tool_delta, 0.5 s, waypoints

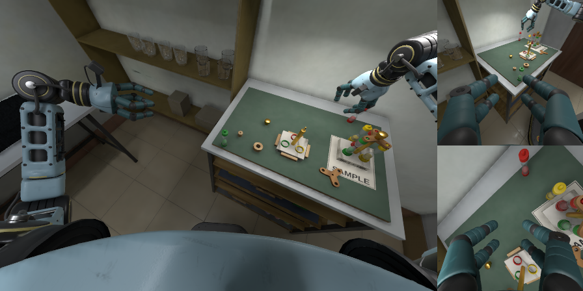R 470 363 422, 15 93 34, 41 26 -87, 38, tips 18 -27 131, 19 27 131, -19 27 131, -19 -27 131. L -214 303 349, 88 41 25, 30 -5 -95, 39, tips 19 28 131, 19 -27 131, -19 -27 131, -19 27 131. Base. Camera 553, 0 84 54, 100 0 0

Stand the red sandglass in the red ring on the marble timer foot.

R646510559514536434499i500500500m500500500r500500500 L500500500500500500499t500500500i500501500m500501500r500499500 B500500500
